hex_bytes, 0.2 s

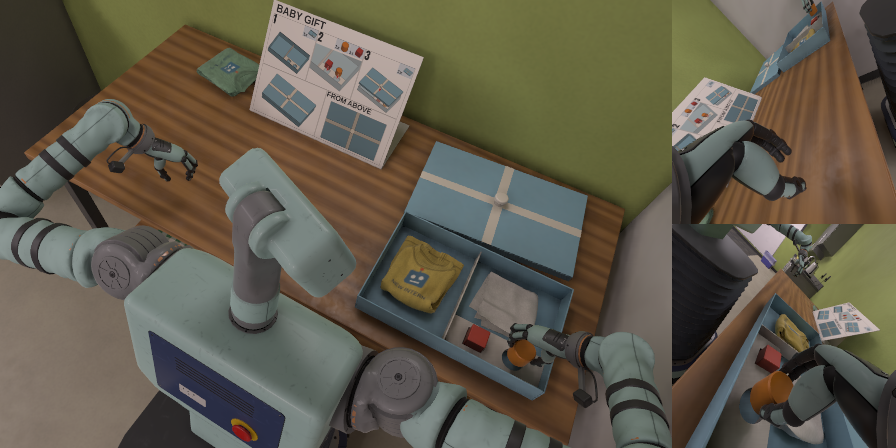R 434 914 320, -6 100 5, -69 -8 72, 37, tips 13 13 105, 18 63 105, 3 63 105. L -306 891 707, 0 100 0, -98 0 -21, 32, tips 13 -17 105, 18 -62 106, 3 -62 105. Base. Camera 994, 5 83 55, 100 -7 0

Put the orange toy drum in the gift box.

8007E18B6800800800B8A80080080080080080080080080080080080080080080098D800800800800800800800800800800800800
